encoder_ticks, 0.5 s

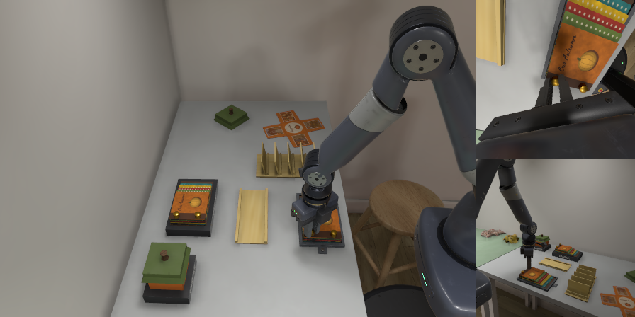R joints 8 43 107 0 29 43, 423 -47 49, 0 0 -100, -77 -63 0, 15. Torso joints 521. Base. Camera 475 604 869, 15 -74 -66, -99 -16 -5
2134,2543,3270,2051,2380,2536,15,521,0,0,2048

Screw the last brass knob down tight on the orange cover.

2135,2543,3272,2050,2377,3266,0,521,0,0,2048
